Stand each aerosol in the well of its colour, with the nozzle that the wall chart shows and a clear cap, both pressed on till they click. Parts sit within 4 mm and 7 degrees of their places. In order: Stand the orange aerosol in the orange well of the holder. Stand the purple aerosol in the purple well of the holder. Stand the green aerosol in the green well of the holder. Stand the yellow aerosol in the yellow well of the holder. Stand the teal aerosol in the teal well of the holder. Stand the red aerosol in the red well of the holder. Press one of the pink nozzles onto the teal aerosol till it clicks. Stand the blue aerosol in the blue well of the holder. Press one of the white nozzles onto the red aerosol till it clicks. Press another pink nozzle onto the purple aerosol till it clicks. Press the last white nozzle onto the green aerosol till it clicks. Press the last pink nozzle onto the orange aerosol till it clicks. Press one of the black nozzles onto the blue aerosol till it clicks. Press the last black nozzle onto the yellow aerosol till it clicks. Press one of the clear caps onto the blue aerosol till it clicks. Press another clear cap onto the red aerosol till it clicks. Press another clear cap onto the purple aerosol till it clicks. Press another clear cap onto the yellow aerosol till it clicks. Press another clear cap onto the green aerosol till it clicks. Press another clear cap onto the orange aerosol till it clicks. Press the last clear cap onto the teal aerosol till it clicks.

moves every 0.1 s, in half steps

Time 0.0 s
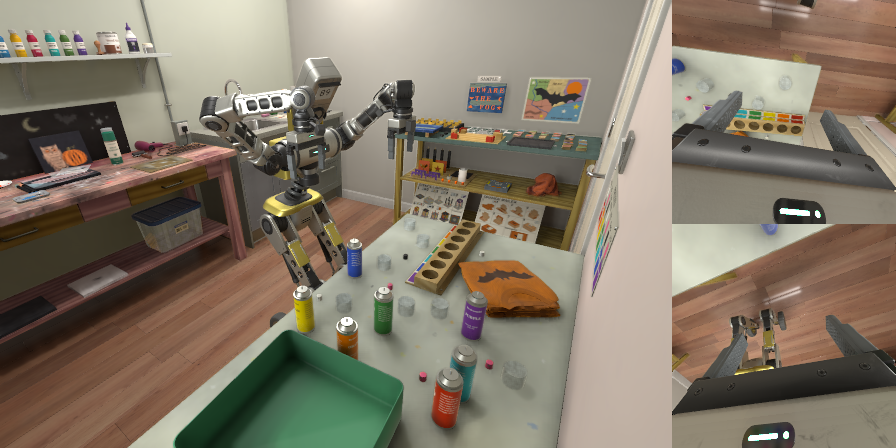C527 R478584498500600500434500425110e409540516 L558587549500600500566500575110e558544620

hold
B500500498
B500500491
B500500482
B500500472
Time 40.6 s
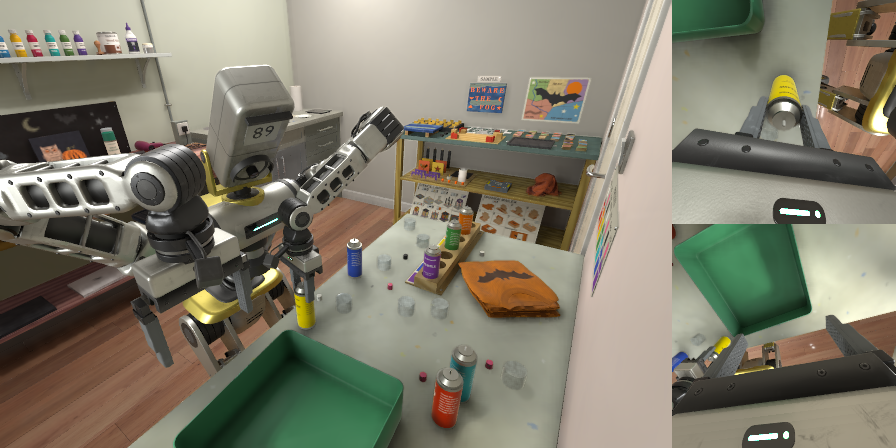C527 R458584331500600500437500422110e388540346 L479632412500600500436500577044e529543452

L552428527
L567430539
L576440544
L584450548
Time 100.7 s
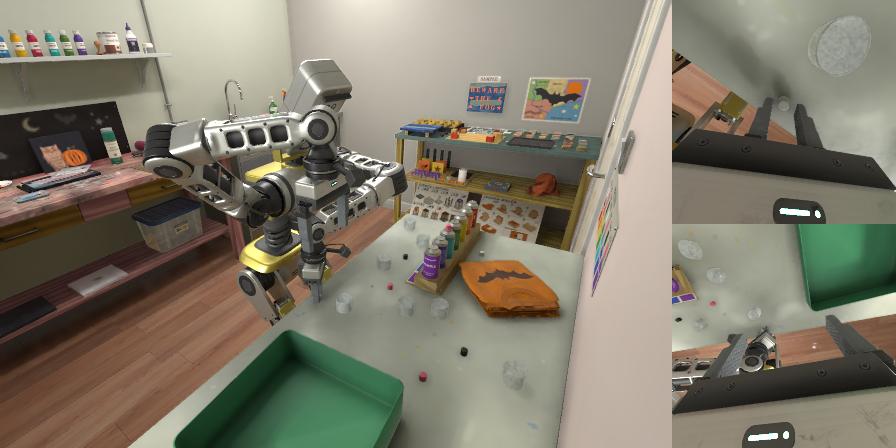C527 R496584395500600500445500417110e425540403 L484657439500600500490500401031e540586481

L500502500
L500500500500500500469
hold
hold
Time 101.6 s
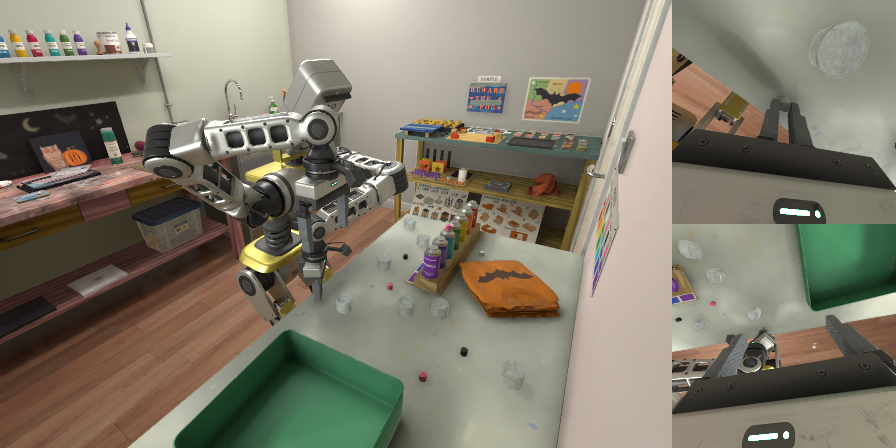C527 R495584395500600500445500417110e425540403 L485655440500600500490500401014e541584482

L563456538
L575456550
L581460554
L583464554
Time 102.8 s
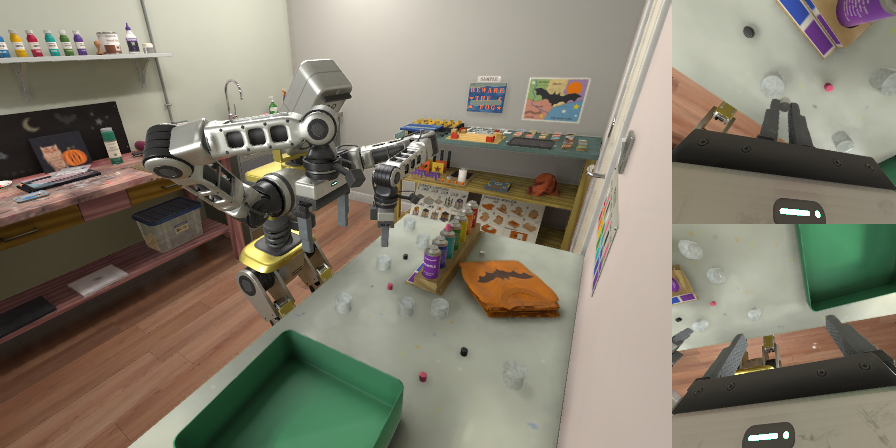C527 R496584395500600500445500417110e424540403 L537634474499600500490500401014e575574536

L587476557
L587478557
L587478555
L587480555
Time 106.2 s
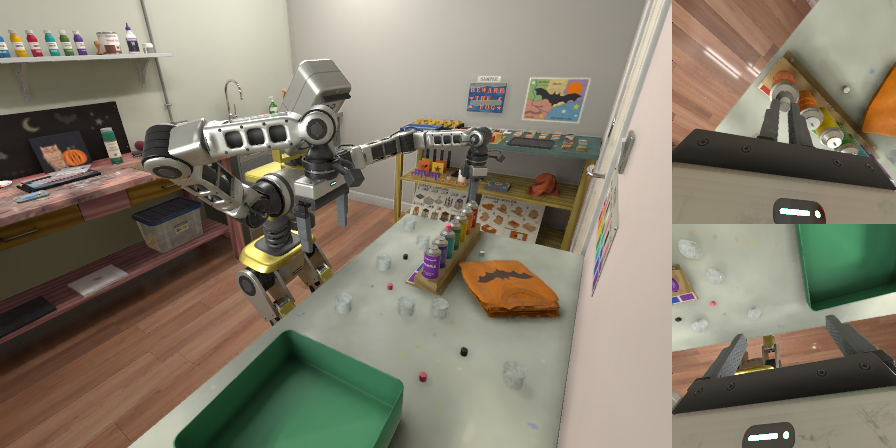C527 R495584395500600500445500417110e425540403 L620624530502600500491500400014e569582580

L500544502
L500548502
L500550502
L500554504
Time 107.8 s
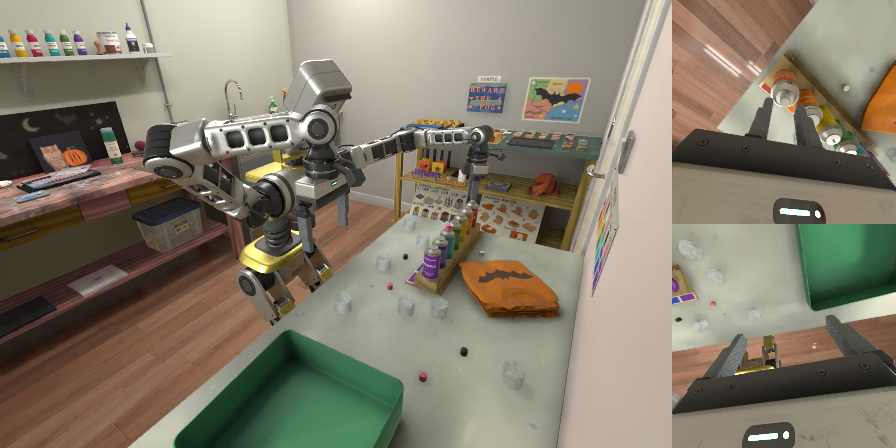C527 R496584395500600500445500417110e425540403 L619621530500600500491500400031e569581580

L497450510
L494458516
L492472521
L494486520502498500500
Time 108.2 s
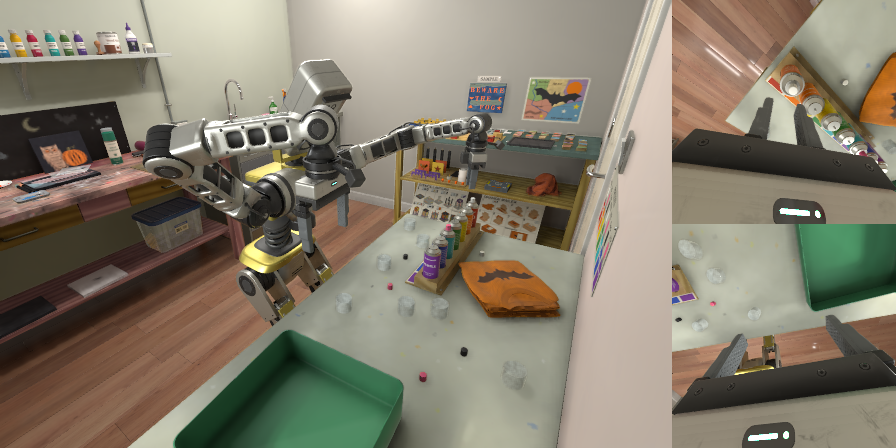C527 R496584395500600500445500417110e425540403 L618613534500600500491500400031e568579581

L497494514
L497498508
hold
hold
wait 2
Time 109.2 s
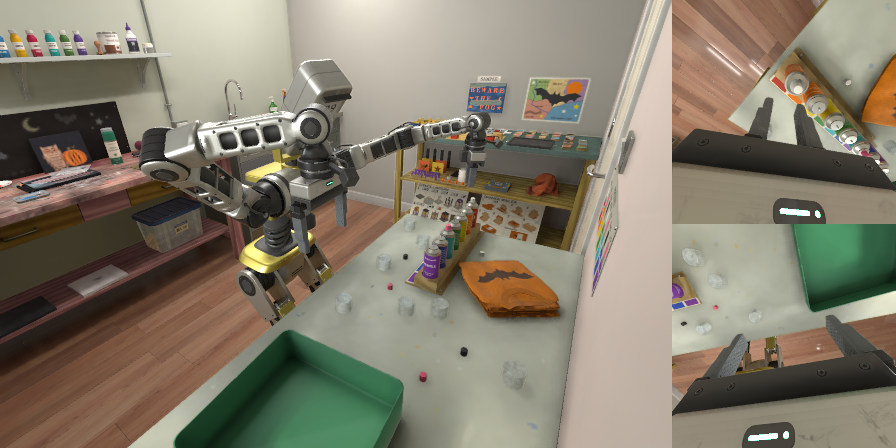C527 R494583393503600500442502419110e423541402 L618613535500600500491500400031e567579582

R481486470503516488500e470512499
R477486466503518486500e464516500
R472486461504520484500e460524498
R468488455506522482500e456532496
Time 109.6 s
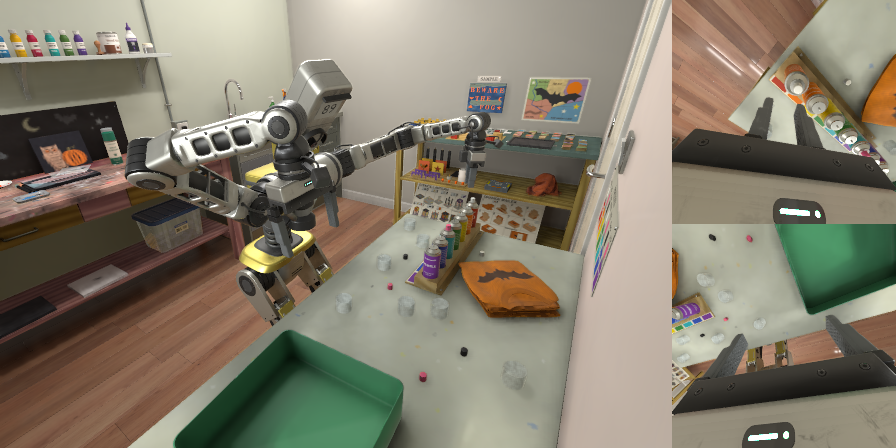C527 R489580385515599502431512429110e415545402 L618613535500600500491500400031e567579582

R465490452508524481500e456538494
R463494450510526479500e455544492
R461498448512528477500e457550490
R461504448514528477500e461556490
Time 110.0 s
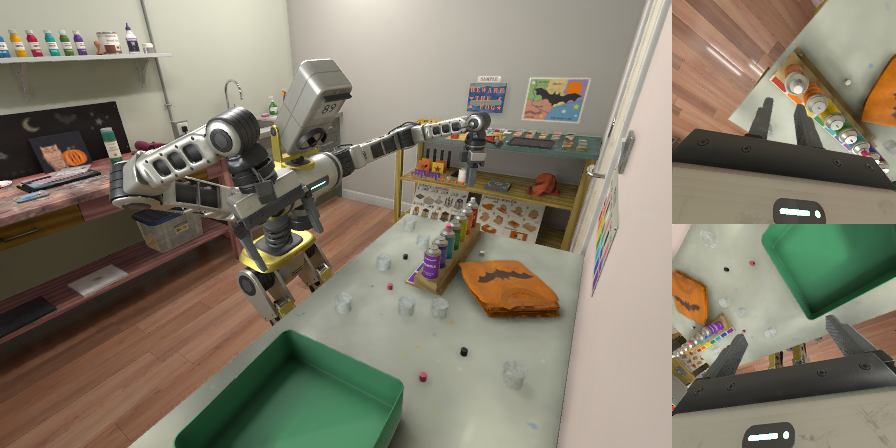C527 R480578374532595506422530446110e405555400 L618612535500600500491500400031e567578582

R465512448516526477500e465566487
R471518451518524478500e474568483
R478526454520522476500e480574482
R488532457522520478500
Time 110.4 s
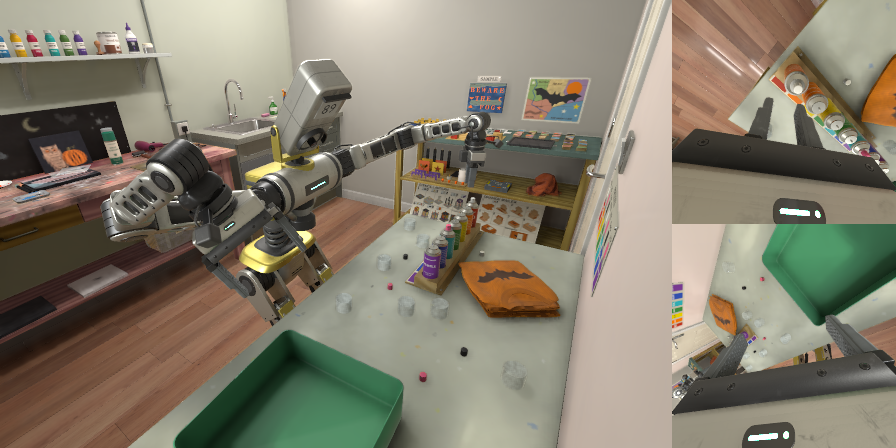C527 R475583363550586512421551466110e399570396 L618613535500600500491500400031e567578582

R502538460524516478500
R515540465524512480500e515576473
R531540473524508482500e527572467
R548538481525506486500e543566468
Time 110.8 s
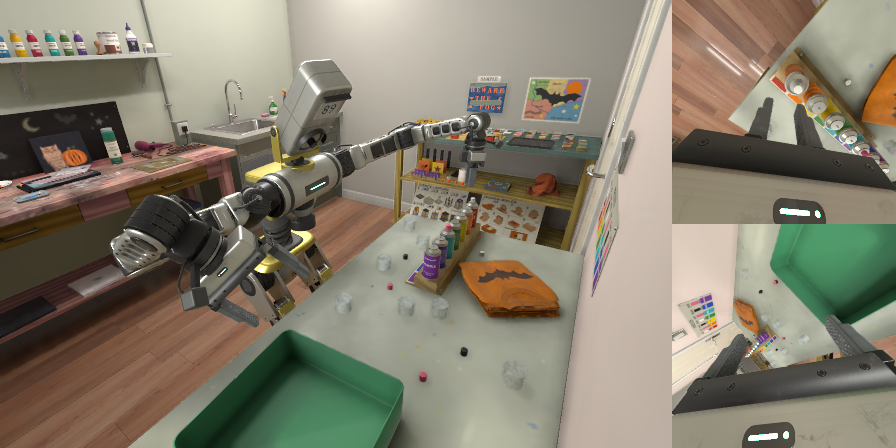C527 R479591356563574523428567483110e402586391 L618612535500600500491500400031e567579582

R563532488523502488500e554558465
R577526496521498490500e563546468
R588516505517494494500e571532471
R597510516512492497500e581518470
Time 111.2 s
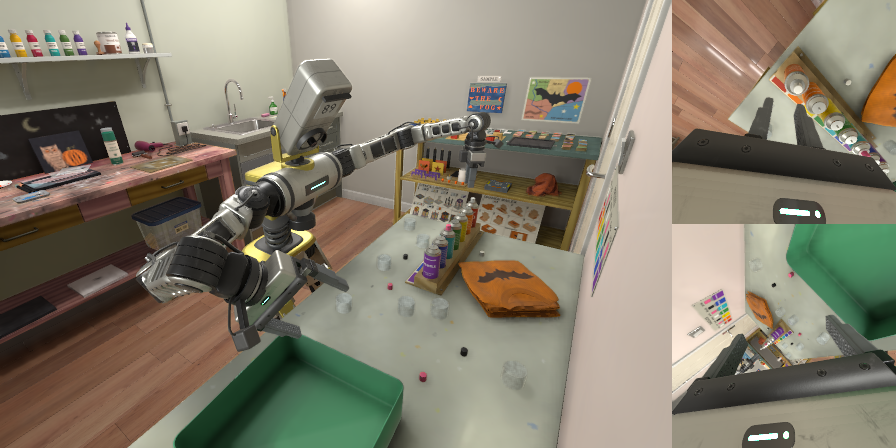C527 R497597356566566535432573492110e416596384 L618613535500600501491501400031e567578582

R604510524508488503500e589508475
R607522533503482510500e596498479
R601536538496478516500e592486485
R589546539490478521500e585484492
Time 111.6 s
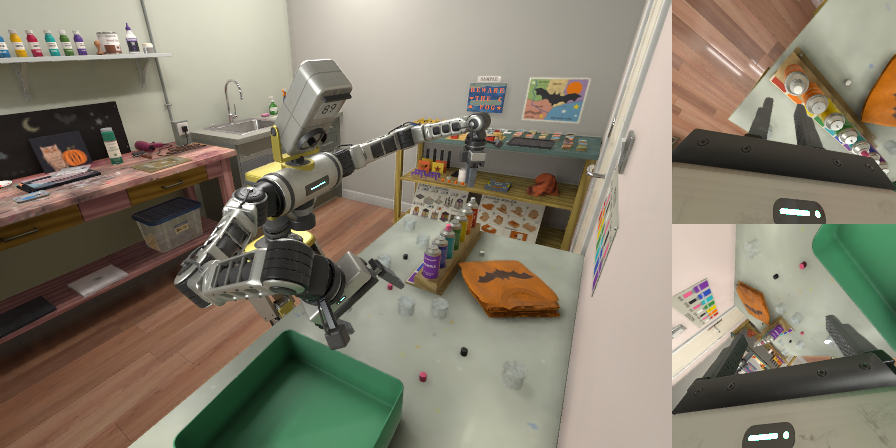C527 R517601362557570544428568485110e436596379 L618613535500600501491501400031e567578582

R575546536486478523500e579478498
R565542535484478523500e570472501
R555534532480480522500e566468506 Le500498500
R548528525476482522500e561464510
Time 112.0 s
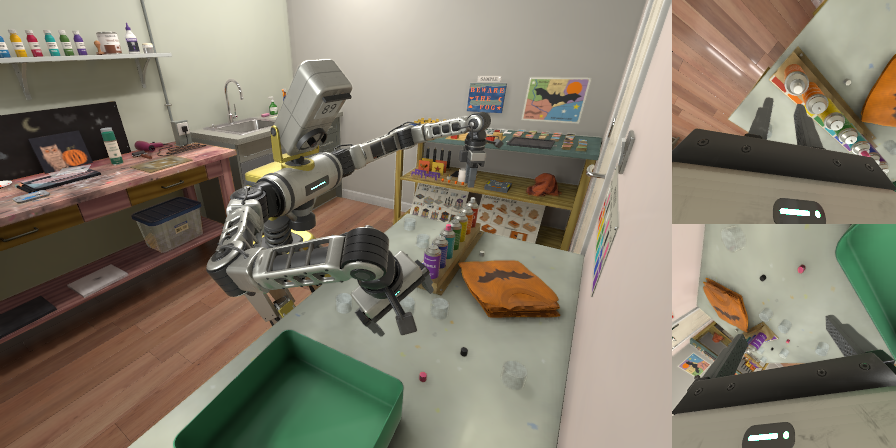C527 R531610370536583542422551465110e453590380 L618613535500600501491501400031e567578582

R540520520476484522500e557464514
R533514513474486520500e557464514
R527508509474486520500e546464519
R522502504474488518500e544462518
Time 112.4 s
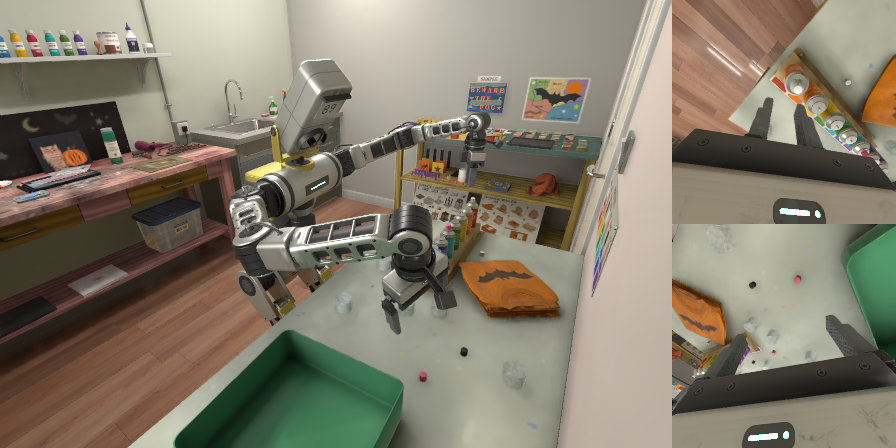C527 R540614373516595526420528446110e465582383 L618612535500600500491501400031e567578582

R518496500474490516500e536464520
R515494495477492514500e532468519
R511492493479494512500e528474517
R507490495481496510500e523474514
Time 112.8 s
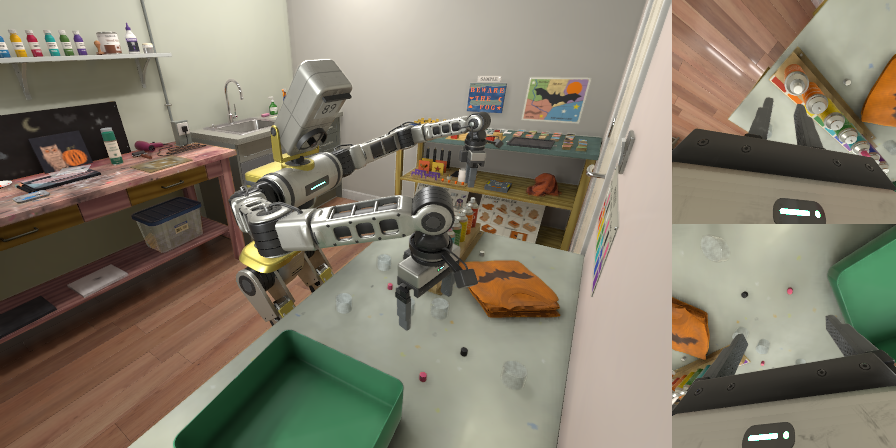C527 R543612373505599509422510438110e472576387 L618612535500600500491500400031e567578582

R505490494485496509500e517476514
R505490494487498507500e511482513
R503492494489498505500
hold
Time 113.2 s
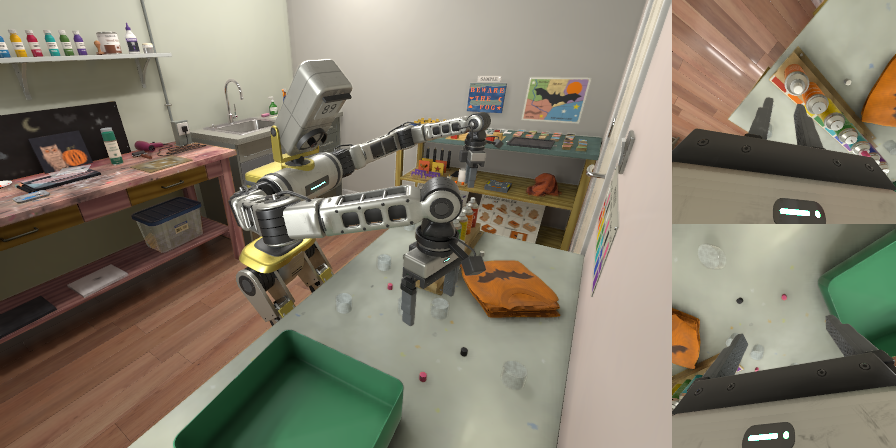C527 R543610371500600500423501436110e475571390 L618613535500600500491500400031e567578582

R500498498498500502500
hold
hold
hold
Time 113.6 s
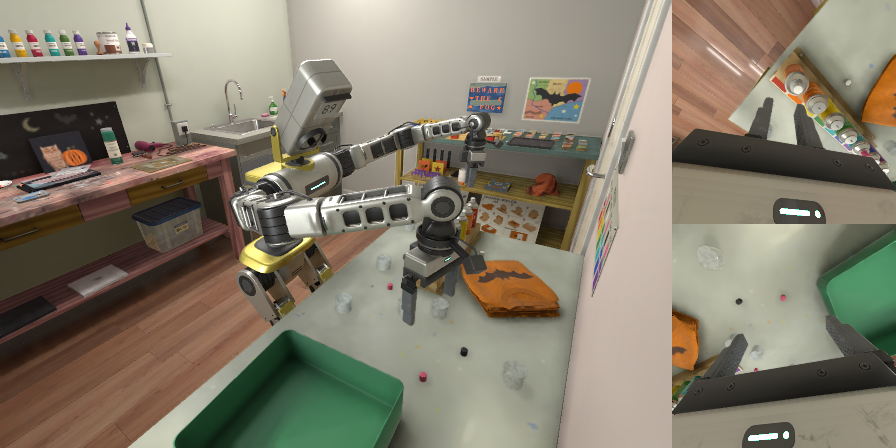C527 R543610371500600500423500437110e476571390 L618613535500600500491500400031e567578582

R500510502500500500460
R500524502500500500460
R500554500500500500460
R502582498500500498460
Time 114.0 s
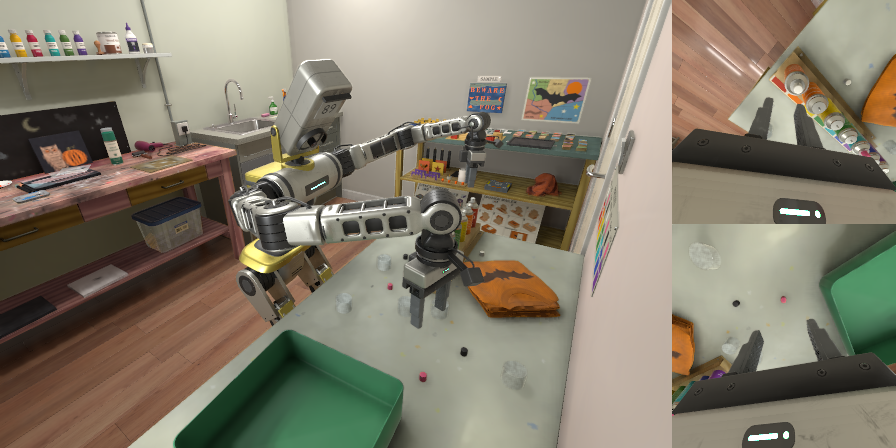C527 R543618371500600500423500436047e475574389 L618613535500600500491500400031e567578582

R502598500
R500598500
R500592502
R500584500
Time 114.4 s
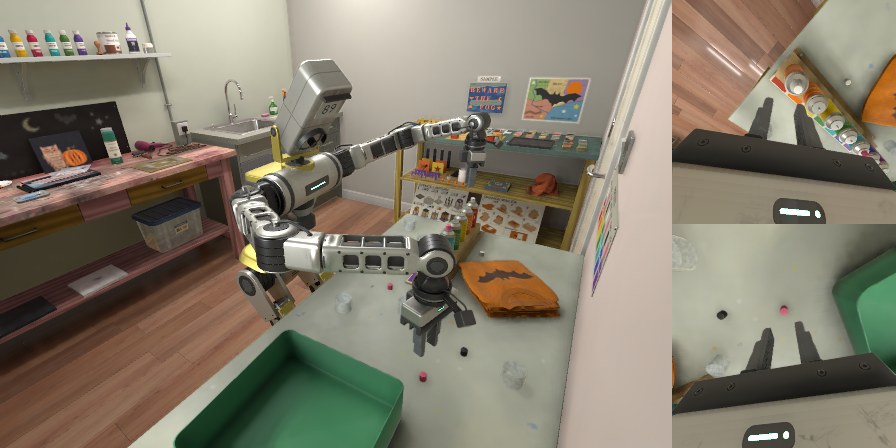C527 R543639372500600500423500437031e473583386 L618613535500600500491500400031e567578582

R500566500
R500548500
R500528500
R500514500
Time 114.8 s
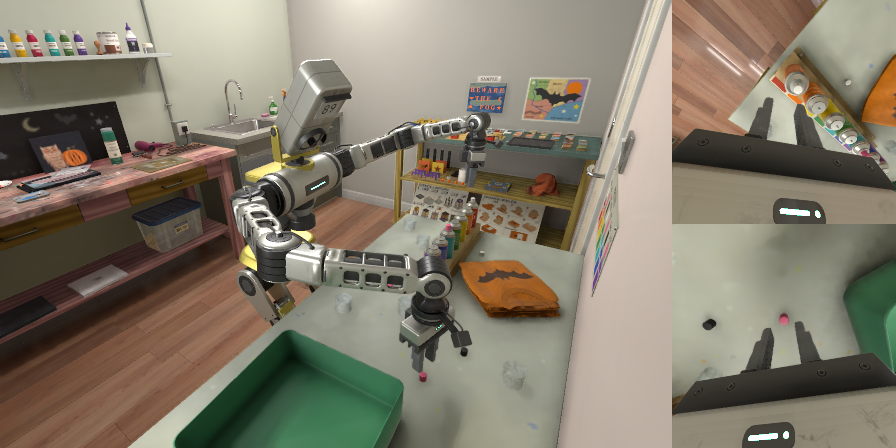C527 R543648372500600500423500437031e473588386 L618613535500600500491500400031e567578582

hold
hold
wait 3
R502522498
R502542498e506512503
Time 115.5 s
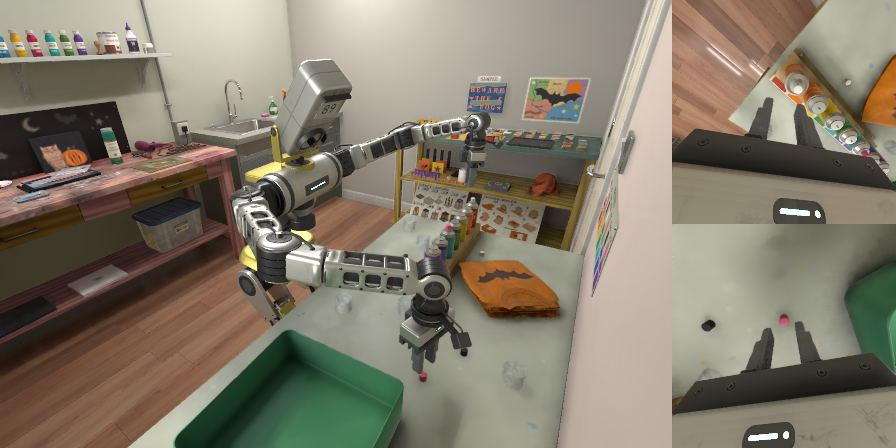C527 R544650371501600500423500437031e473589386 L618612535500600500491500400031e567578582

R502546498
R500534500
R500520500
hold
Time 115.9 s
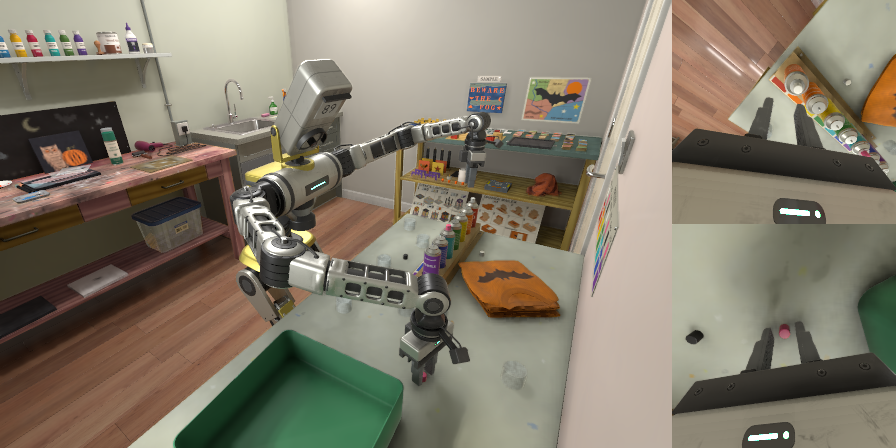C527 R544658371500600500423500436031e474592386 L618613535500600500491500400031e567578582

hold
R498500500500500502469
hold
R500500500500500500500
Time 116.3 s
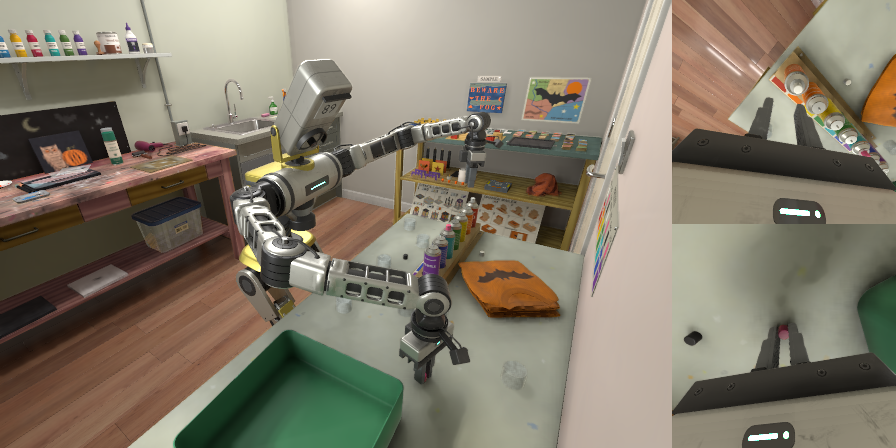C527 R544658371500600500423500437014e474592386 L618613535500600500491500400031e567578582

hold
R500496500 L500500498
R502488504 L501498494500502500500
R503476512 L500496484500506500500
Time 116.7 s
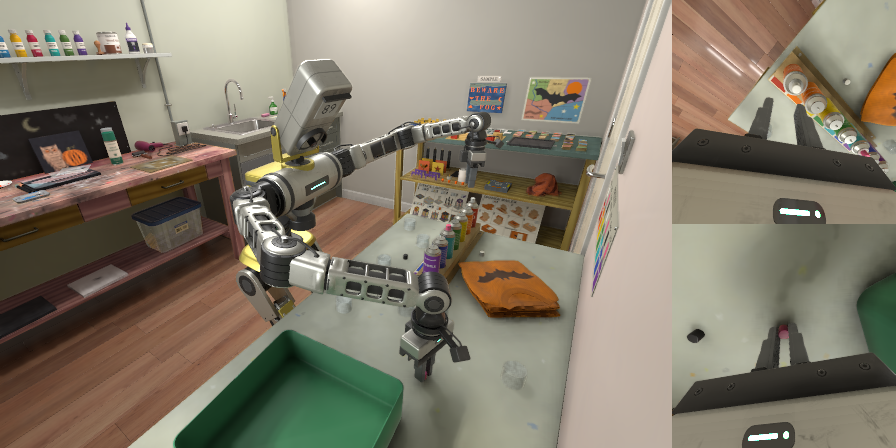C527 R544656372500600500423500437014e474592386 L618612534500600500490500400031e567578582

R511458533 L501500450498518500500
R517444556 L502510416498530500500
R521442572 L504524398500534500500
R522448579 L504534396500536500500
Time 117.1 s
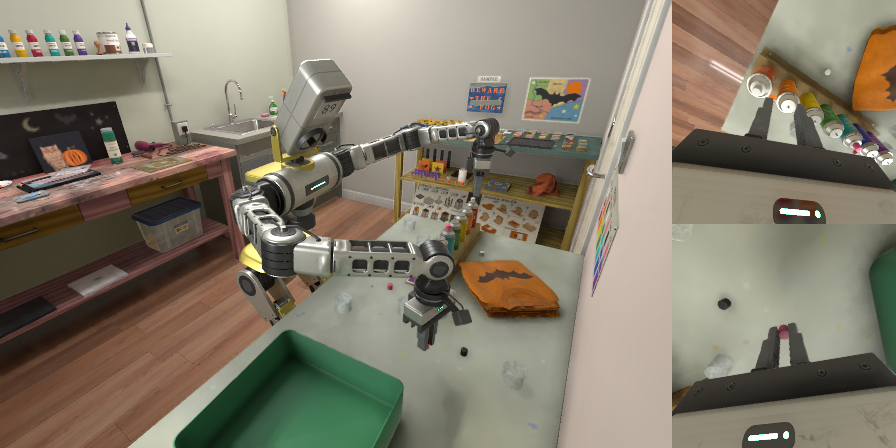C527 R548645385500600500423500437014e475586387 L618616516500600500469500405031e572577571

R524454583 L504544400500534500500
R524456585 L503554406498532500500
R524458587 L502568416498530500500
R525462589 L501578428500526498500
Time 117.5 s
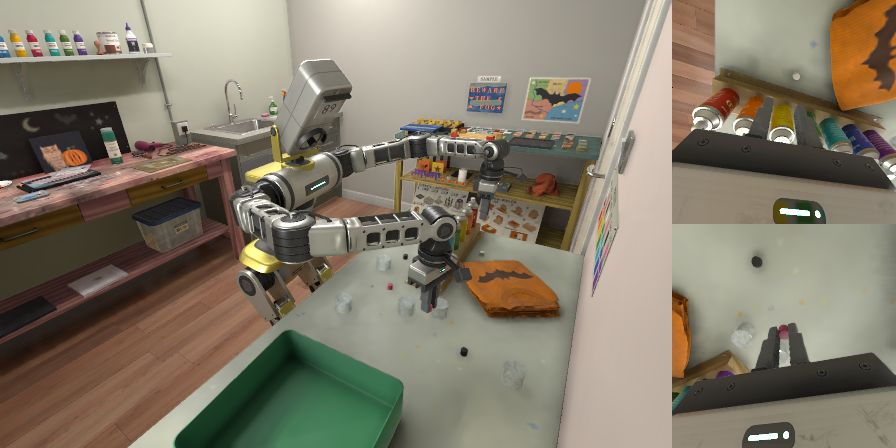C527 R553635403500600500423500437014e481581391 L619629496499600500447500415031e576580556

R525464589e537474530 L501584450500518498500
R525464589 L501586470498510500500
R525464589 L501572488
R525466591 L500552496
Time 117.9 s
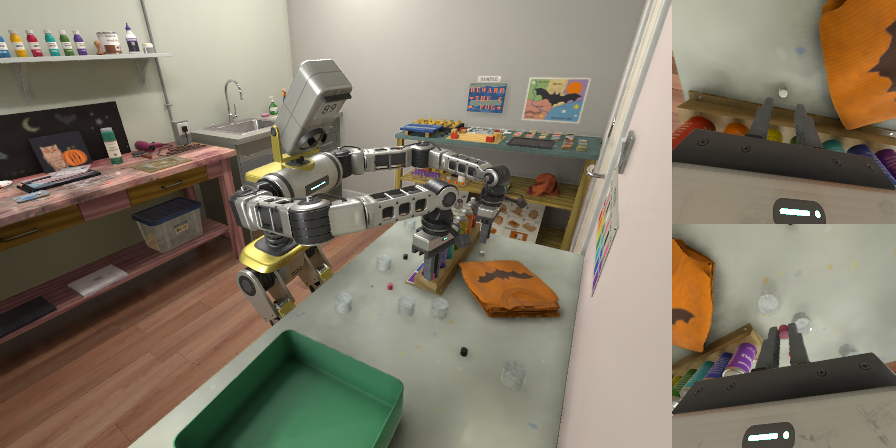C527 R557628420500600500423500437014e489576398 L619644491499600500442499419031e577588550

R525468589 L500530500
R525470591 L500514500
R525472591 L500504500
R525476589
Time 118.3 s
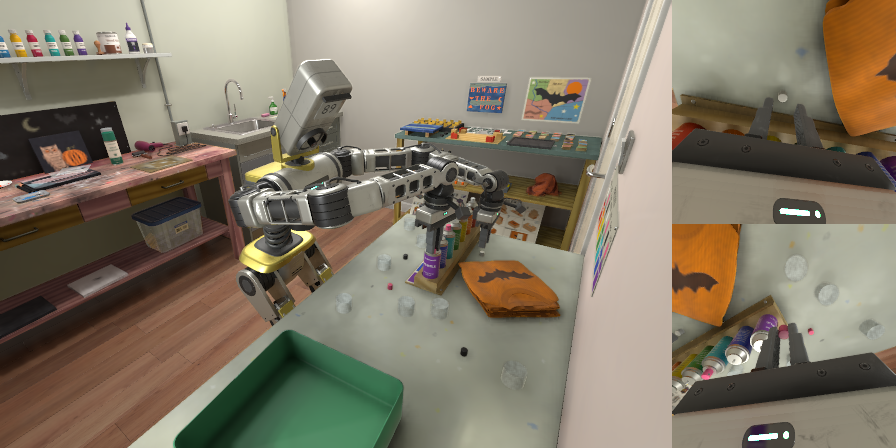C527 R563621442500600500423500437014e498573409 L619648491500600499442499419031e578590550

R522482579
R518490562
R511500535 L500500500
R505508513
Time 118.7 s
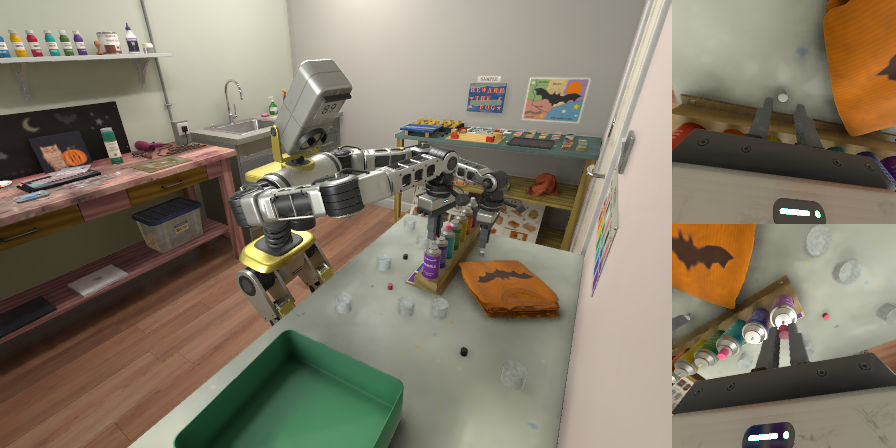C527 R567620454500600500423500437014e504571418 L619648491500600499442499419031e578590550

R500510502
R500510500
hold
hold
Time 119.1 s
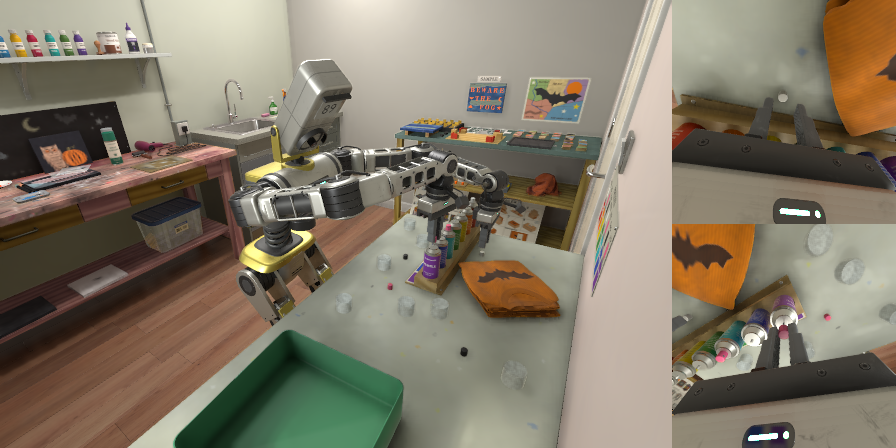C527 R567621454500600500423500437014e505572418 L619648491500600499442499419031e578590550

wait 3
R500506500
R500514500
R500524498
R498528498
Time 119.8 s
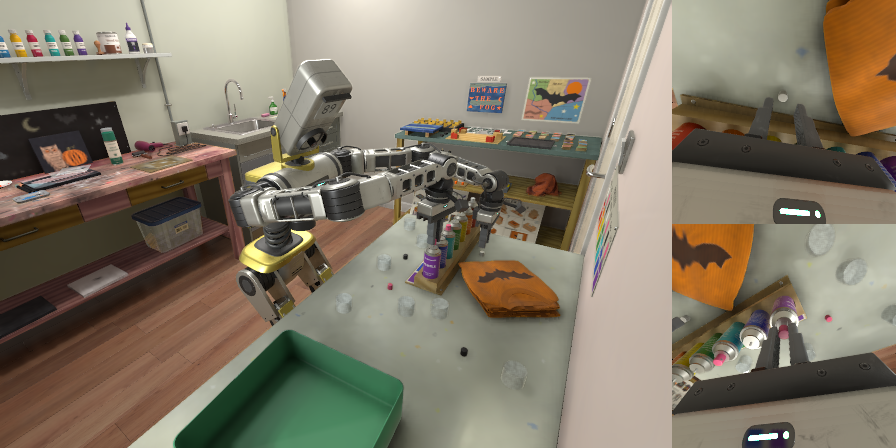C527 R567624454500600500423500436014e505574417 L619648491500600499442499419031e578590550

R498528500
R498538500
R498542500
R498546500
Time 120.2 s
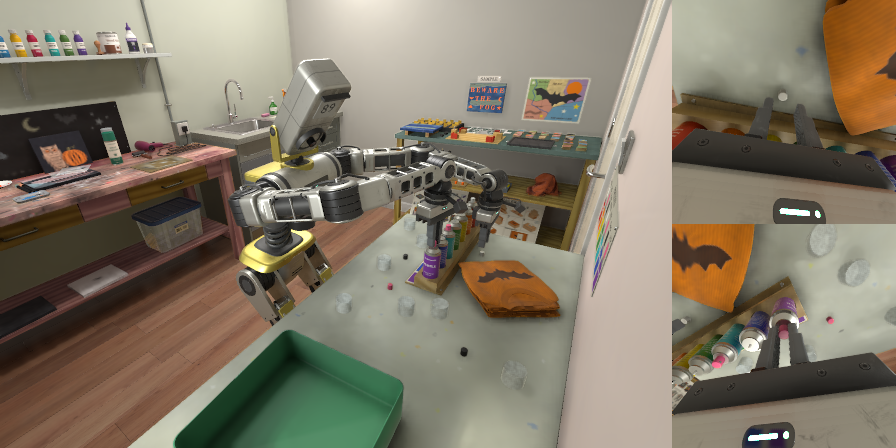C527 R567625454502600500423501437014e504574417 L619648491500600499442499419031e578590550

R498550500
R498548500
R498546500
hold
hold
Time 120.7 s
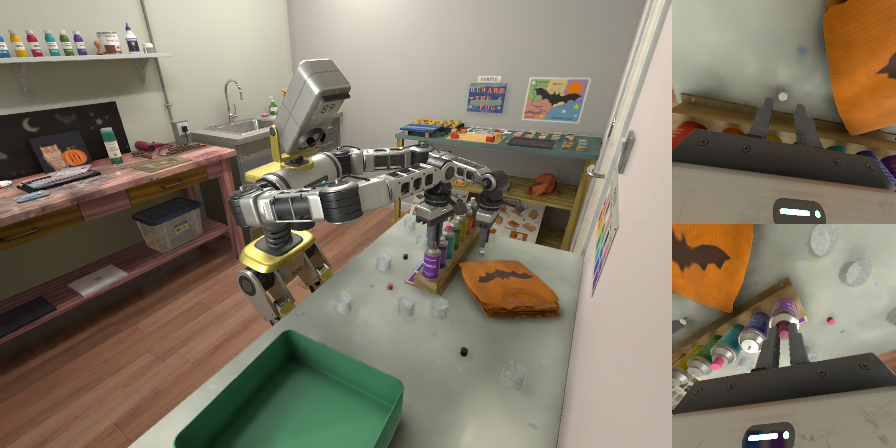C527 R567625454502600500423501437014e504575417 L619648491500600499442499419031e578590550

L504526500502500500500
R498544500 L506546501
R498524500 L506550501
R498506500 L504536498
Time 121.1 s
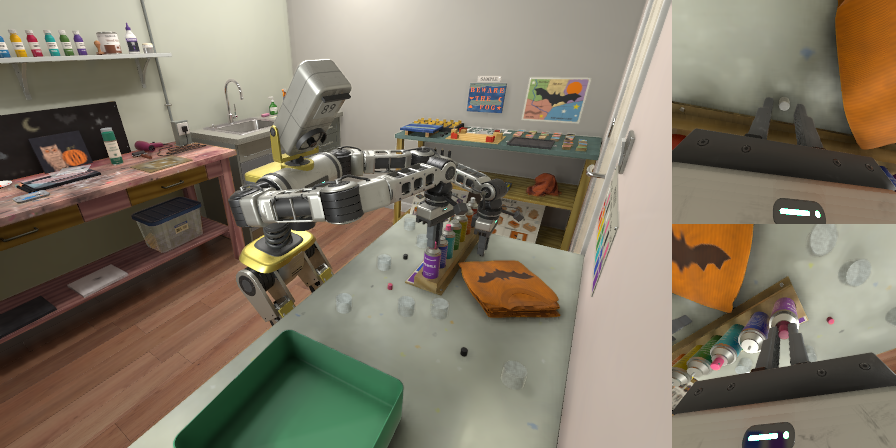C527 R567625454501600500423501437014e504575417 L619655491500600500442500419031e578593549

R498502500 L502520498
hold
hold
R500502500500500500517 L500500500500500500469
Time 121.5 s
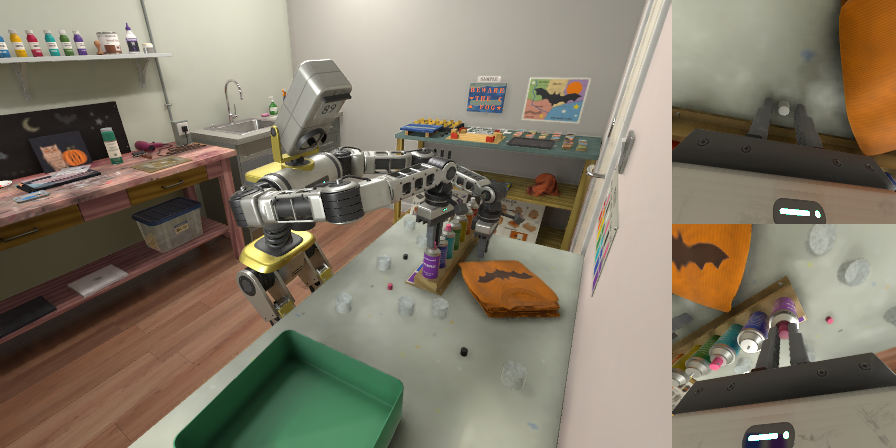C527 R567625454500600500423500437017e505575417 L620658491500600500442500419028e578594549

hold
R500500500
hold
R500496500 L500498502
R500484500e498484504 L500480502e500484502
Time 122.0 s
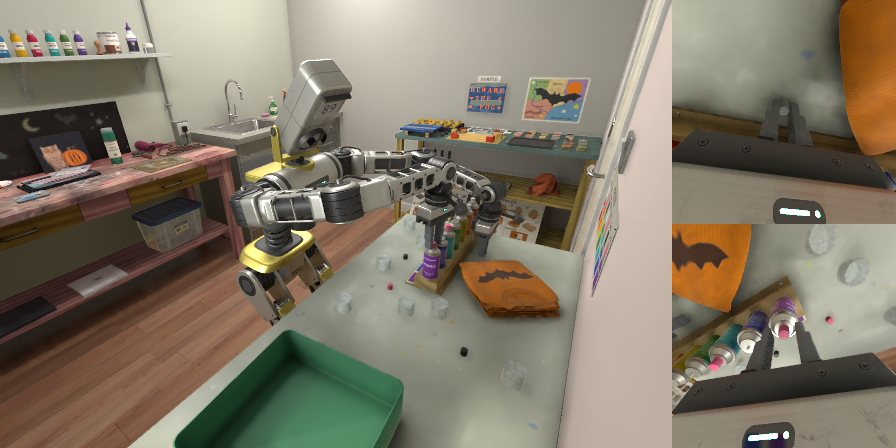C527 R567625454500600500423500437031e505575417 L619658491500600500442500419014e578594549

R500470496 L498456500
R502472478498500498500 L496430500
R503486454496500496500 L490412499
R503502424494500495500 L482404500
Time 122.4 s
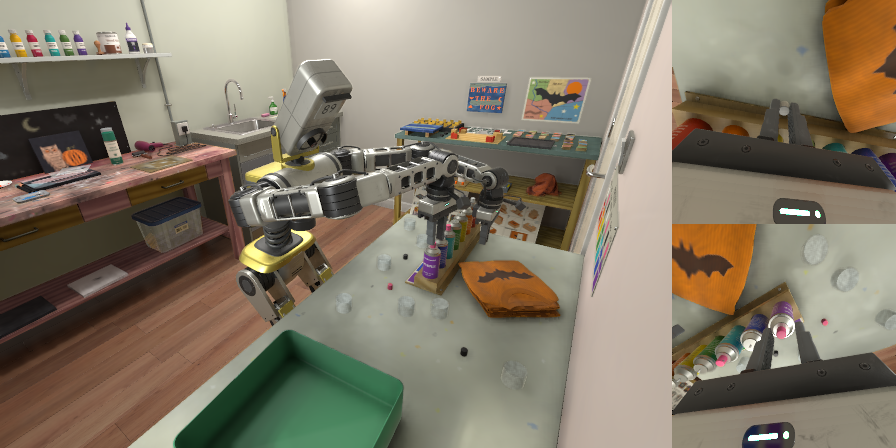C527 R567620449502600499423500437031e503571415 L618644491500600500442500419014e577587550

R505516406493500493500 L472406501
R506526398491500493500 L458414502
R506530398491500493500 L444422500
R506532400491500493500 L429436503
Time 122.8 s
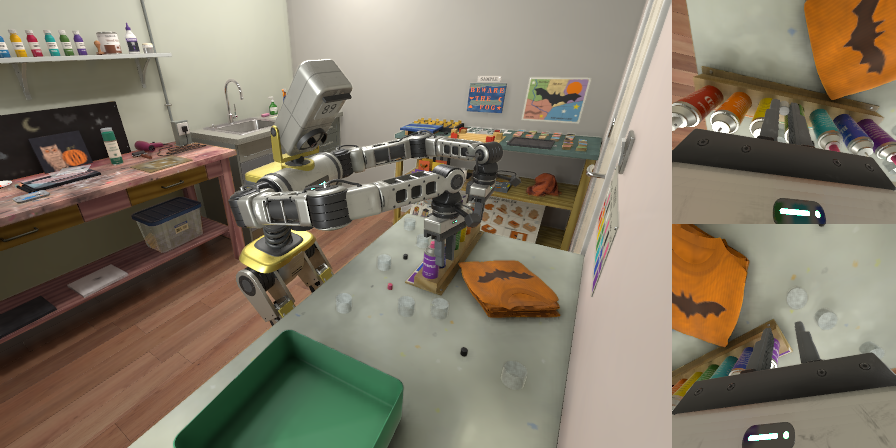C527 R568625427507600493423500436031e497574407 L610624491501600500442500419014e576579555

R506536402491500493500 L421454502
R506538402491500493500 L431478503
R506542402491500493500 L447498503
R505544406491500493500 L472512501
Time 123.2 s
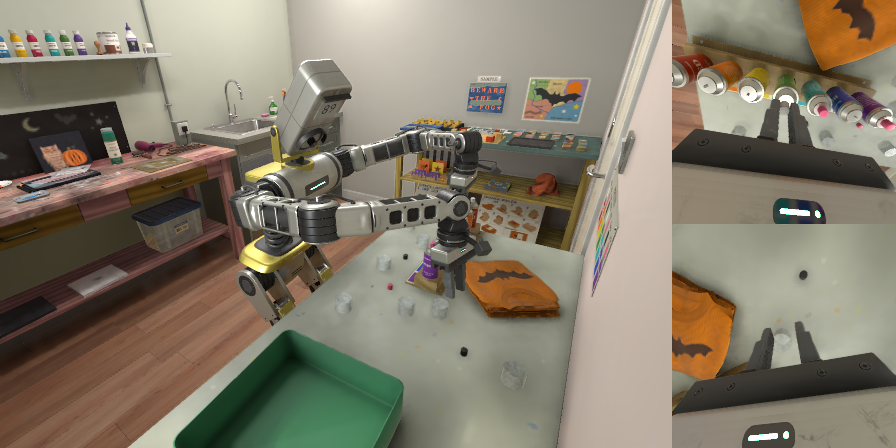C527 R570633406512598486423500436031e492579400 L595618492501600500442500419014e575577560

R505548410491500493500 L488514499
R504548422493500493500 L498514498
R504548438494500495500 L500512500e500498500
R504536462
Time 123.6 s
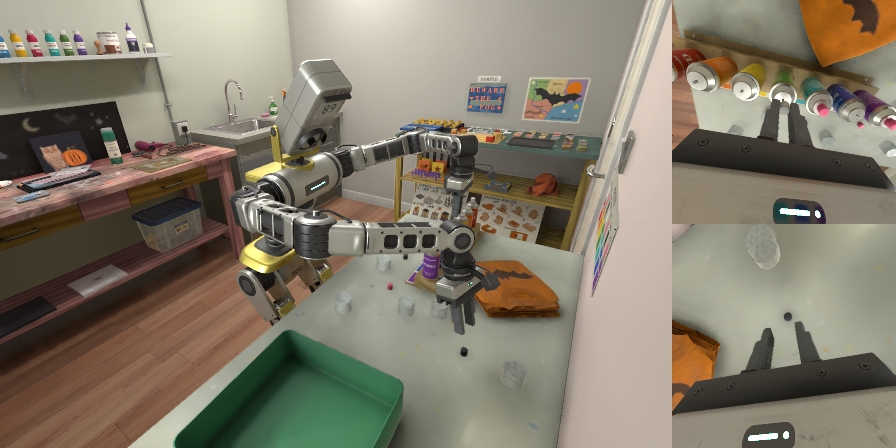C527 R571644389516597481423500436031e490585397 L594621492500600500442500419014e575577560

R501526486498500498500
R500516500
R500510500
R500504500
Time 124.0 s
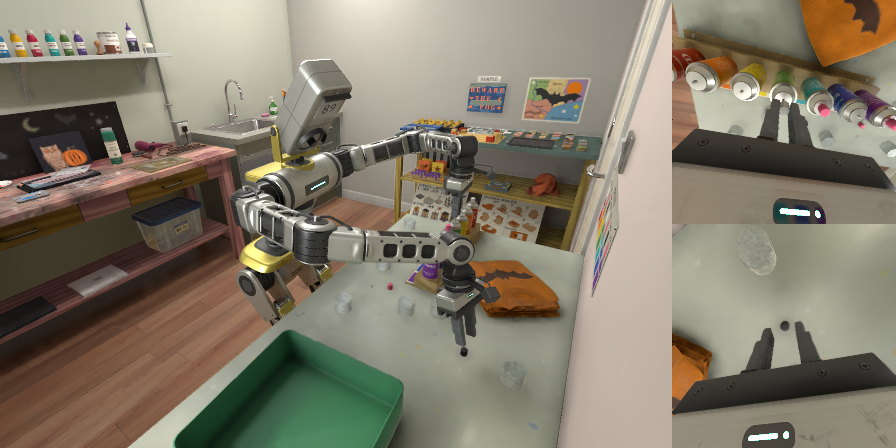C527 R571648387517597480423500436031e490587397 L594621492500600500442500419014e575577561

hold
hold
hold
L502508500
L502514500
